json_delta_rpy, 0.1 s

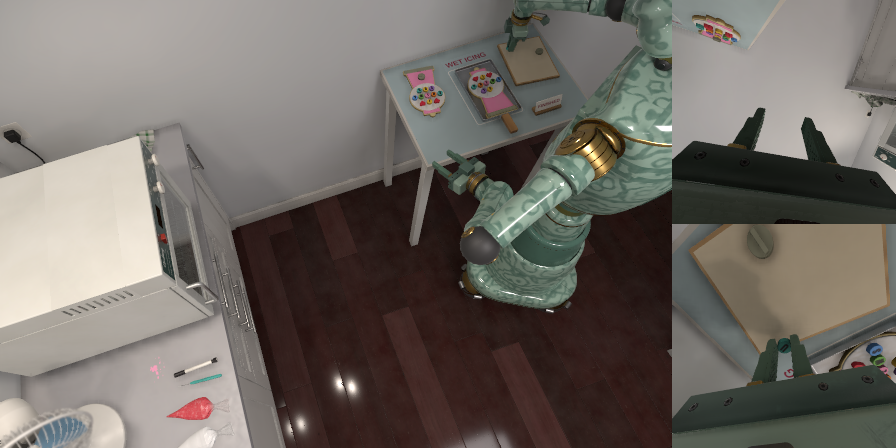R 518 -362 51, 1 0 -100, -67 75 -1, 18. L 365 278 171, 97 -13 -19, 13 99 0, 52. Base. Camera 0 1020 1428, 34 -26 -91, -73 -68 -8

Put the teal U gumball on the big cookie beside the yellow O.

{"right": {"position": {"x": -8.2, "y": 20.0, "z": 0.7}, "rotation": {"roll": 0.0, "pitch": 0.0, "yaw": -3.0}, "grip": 0.15}}
